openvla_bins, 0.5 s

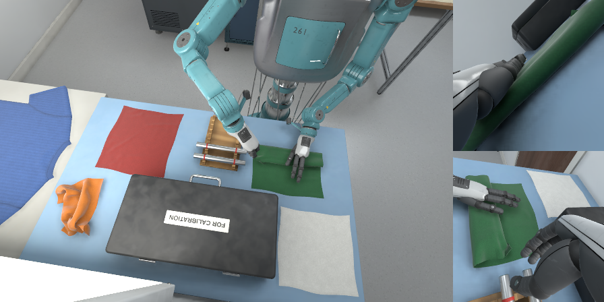R 75 -25 823, 4 16 99, 60 79 -15, 31, tips 15 24 124, 21 70 125, 4 70 125. L 280 64 962, -15 79 59, 23 -56 80, 29, tips 55 -104 74, 27 -144 96, 4 -153 102. Base. Camera 1683, 3 -46 -89

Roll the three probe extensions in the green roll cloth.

128 128 128 128 128 128 82 128 128 128 128 128 128 128 128 128 127 131 126 128 128 128 79 128 128 128 128 128 128 128 128 128 128 128 128
